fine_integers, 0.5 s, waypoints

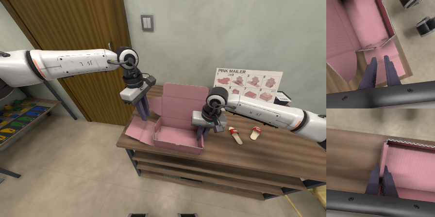R 453 -187 719, 1 -1 -100, 20 98 -1, 8. L 500 80 833, -3 -14 -99, -90 43 -3, 20. Base. Head 0 43. Camera 152 0 1204, 73 0 -68, 0 -100 0
45333,-18672,71931,3068,31135,-122,831,50011,8007,83306,16145,-25739,1483,2027,0,0,0,7,7496

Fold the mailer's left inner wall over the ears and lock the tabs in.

45163,-18658,71534,3003,31281,-160,695,52034,18934,84843,6253,-29814,3483,2027,-2,4,-2,10,7497
